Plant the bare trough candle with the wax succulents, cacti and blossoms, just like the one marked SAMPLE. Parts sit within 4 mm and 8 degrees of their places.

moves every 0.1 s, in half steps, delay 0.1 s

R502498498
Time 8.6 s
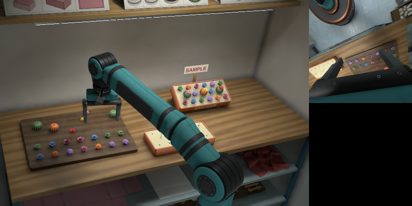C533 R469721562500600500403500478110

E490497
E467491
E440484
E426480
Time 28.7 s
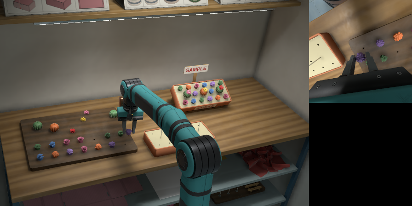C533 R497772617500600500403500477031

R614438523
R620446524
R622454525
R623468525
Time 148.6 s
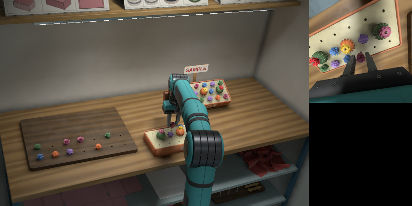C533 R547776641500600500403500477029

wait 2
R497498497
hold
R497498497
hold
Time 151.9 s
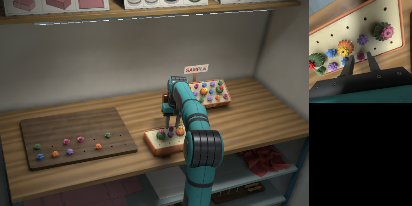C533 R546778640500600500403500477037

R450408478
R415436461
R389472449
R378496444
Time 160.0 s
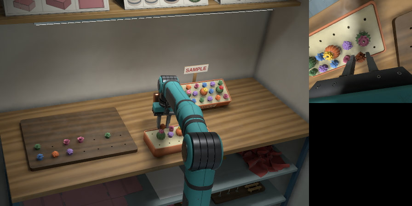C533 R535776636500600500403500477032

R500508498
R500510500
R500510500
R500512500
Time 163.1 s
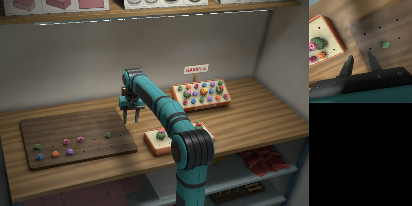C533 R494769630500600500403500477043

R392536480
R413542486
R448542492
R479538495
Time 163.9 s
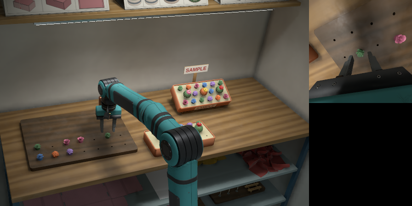C533 R471781627500600500403500477043

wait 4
R502496499
hold
hold
R502508499
R502518499
R502530499
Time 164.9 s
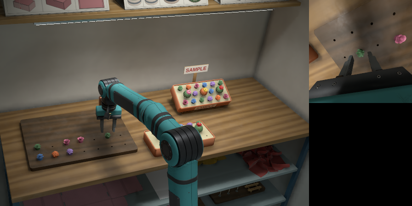C533 R471781626500600500403500477043

R502532499500500500497
R502528499
R502520499500500500497
R502510499
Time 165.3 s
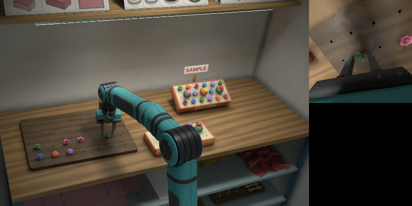C533 R471787626500600500403500477040

R502504499500500500497
hold
R502498499500500500497
hold
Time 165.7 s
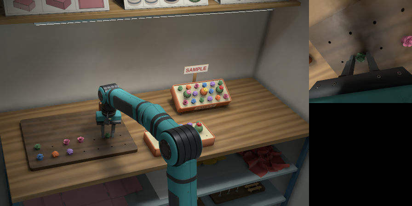C533 R471789627500600500403500477034

R502496499500500500497
hold
R500498498500500500497
R500498498
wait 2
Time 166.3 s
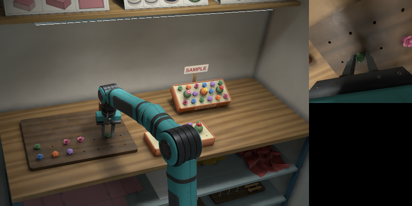C533 R471789626500600500403500477031

R502478499
R504456499
R508424500
R520404501
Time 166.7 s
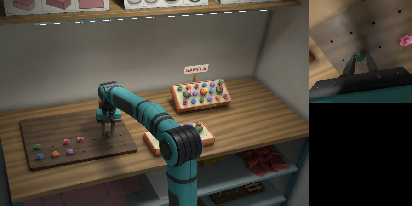C533 R471785626500600500403500477031

R553412502
R589434507
R617462509
R627480510
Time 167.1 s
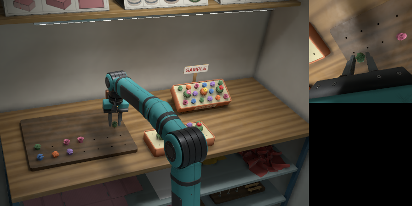C533 R481771627500600500403500477031

R632492508
R632498508
R632498508
R628500508
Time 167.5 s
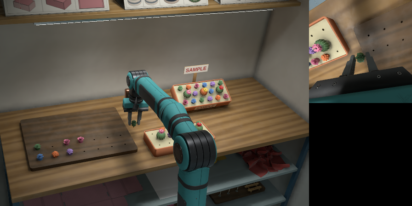C533 R503770629500600499403499477031

R611508508
R587520504
R553532502
R525532500
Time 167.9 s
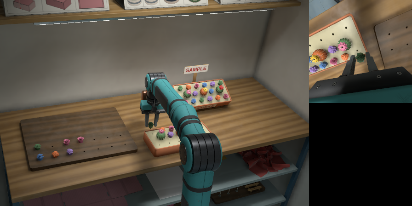C533 R522772631500600499403499477031

R508522500
hold
hold
R499498498
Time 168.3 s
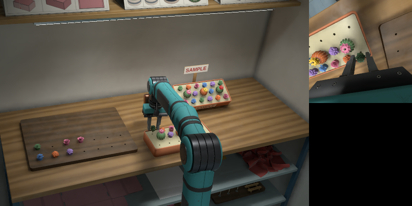C533 R523776631500600500403500477031

hold
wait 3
R499498498
hold
hold
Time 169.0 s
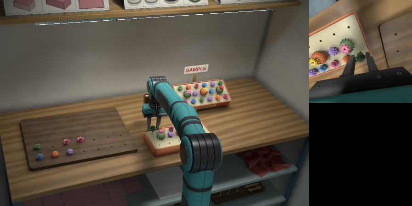C533 R523776631500600500403500477031

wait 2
R500502498
R500508498
R503512497
R503512497
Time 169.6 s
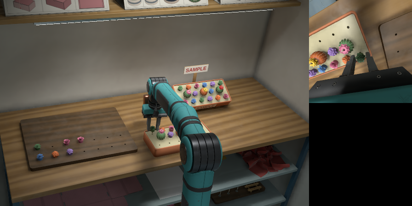C533 R523777631500600500403500477031

R500512498
R500512498
R500512498
R500512498
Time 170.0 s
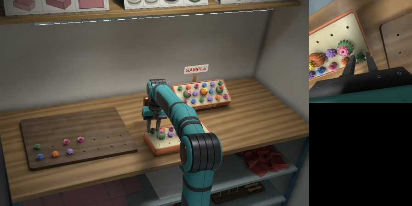C533 R523780631500600499403500477031

R500510498
R500508498
R500502498
hold
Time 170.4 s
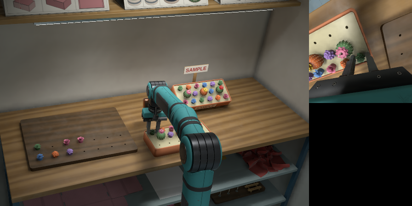C533 R523782631500600500403500477031

hold
R500498498502500500508
hold
hold
hold
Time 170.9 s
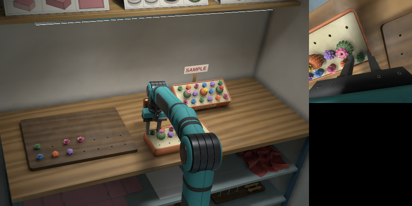C533 R523782631500600500403500477039

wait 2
R500480500
R500458500
R497424497
R489402495500500500504
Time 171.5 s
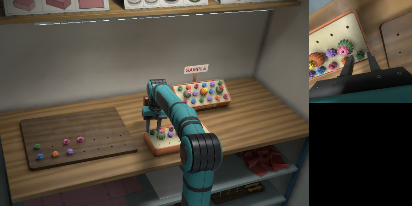C533 R523778631500600500403500477039

R460406488
R424426482
R394462477
R378488475
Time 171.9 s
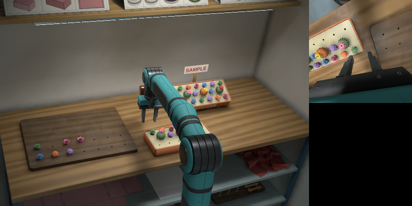C533 R515763629500600500403500477043

R375508473
R373516472
R375522472
R375524472
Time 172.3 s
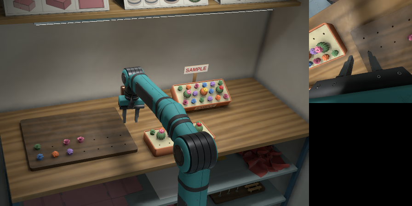C533 R493765625501600500403501477043

R375522472
R375522472
R375522474
R376522475
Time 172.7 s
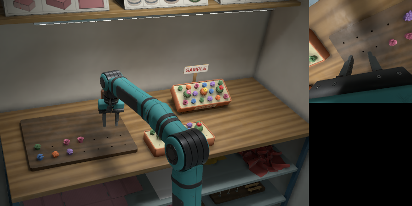C533 R471769620501600500403501477043

R377522473
R381524474
R396530478
R420536483
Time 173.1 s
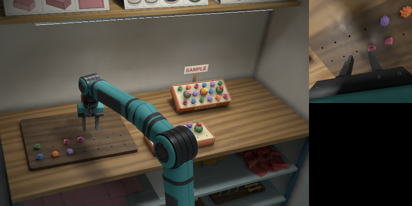C533 R449773616501600500403501477043

R453538489
R481534493
R499522498
R502510499
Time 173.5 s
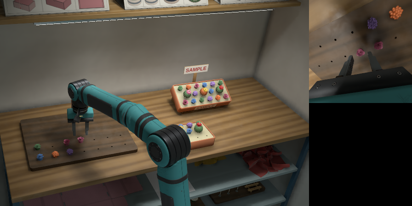C533 R441780614500600500403500477043

hold
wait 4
R504496499
hold
hold
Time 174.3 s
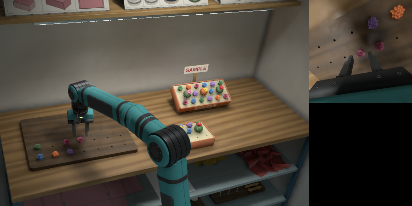C533 R441781614500600500403500477043

hold
R502508500
R502520500
R502530500
R502532499500500500497
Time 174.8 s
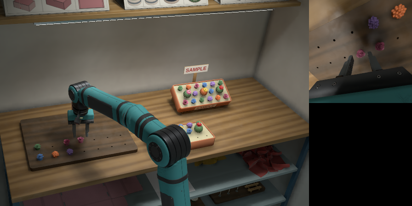C533 R441782614500600500403500477043

R502528499
R502522499500500500497
R502510499500500500497
R502502499500500500497
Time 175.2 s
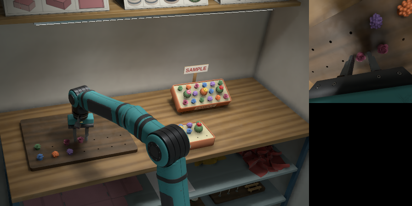C533 R441788615500600500403500477039

R502498499500500500497
R502498499500500502497
R502498499500500502497
R502496499500500500497
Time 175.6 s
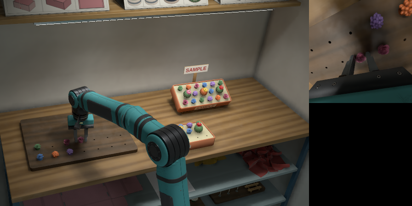C533 R441789614500600500403500477033

R502496499500500500497
hold
R502498499500500500497
hold
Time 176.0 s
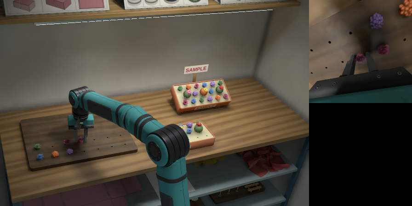C533 R441789614500600500403500477031

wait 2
R502476499
R502452499
R508416500
R518394502
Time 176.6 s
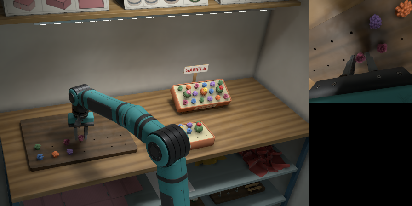C533 R441784614500600500403500477031

R552398506
R590418511
R620446514
R632466517
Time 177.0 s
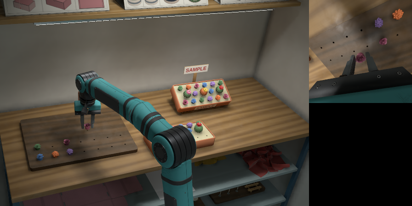C533 R451768616500600500403500477031

R636478518
R638482518
R638484518
R638484518
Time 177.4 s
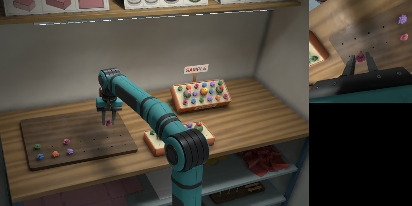C533 R474765619500600500403500477031

R638482518
R640482517
R640482517
R638484518
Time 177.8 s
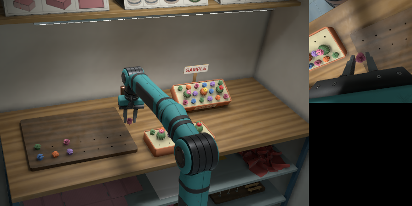C533 R498762623500600499403499477031

R638484518
R638486518
R638488518
R638490518
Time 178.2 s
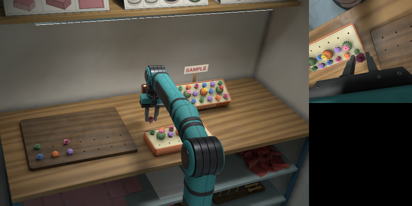C533 R522760626499600500403499477031

R638494518
R638496518
R638500518
R638504518
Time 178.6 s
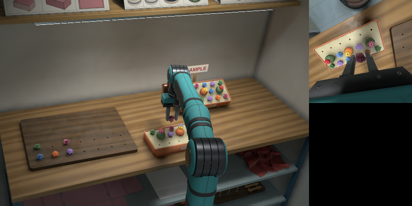C533 R546759629499600500403499477031

R636514518
R633522519
R631532519
R627542518
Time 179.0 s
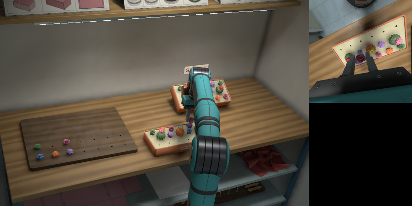C533 R569762633499600500403499477031

R610552514
R586558510
R550554508
R522546503
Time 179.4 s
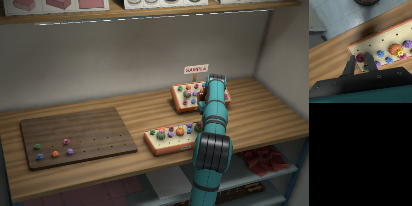C533 R588771635499600499403499477031

R504528499
hold
hold
hold
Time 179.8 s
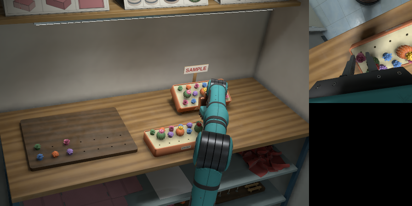C533 R590776636500600500403500477031

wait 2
R497498497
R495498497
hold
R497496497
hold
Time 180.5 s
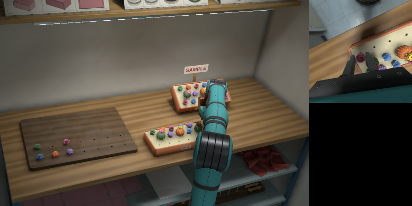C533 R589776636500600500403500477031

hold
R499500498
R499504498
R499508498
R499510498
R499512498
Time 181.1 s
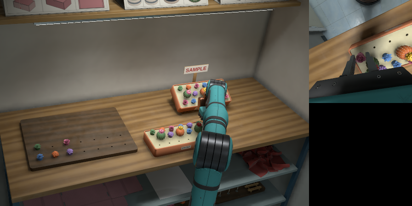C533 R589777636500600500403500477031

R499512498
R499512498
R499512498
R499512498
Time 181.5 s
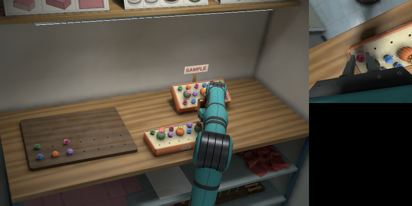C533 R589780636500600500403500477031

R499508498
R499504498
hold
hold
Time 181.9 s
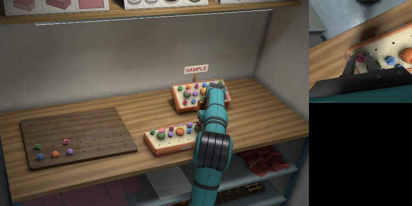C533 R589782636500600500403500477031

hold
R499498498500500500508
hold
hold
hold
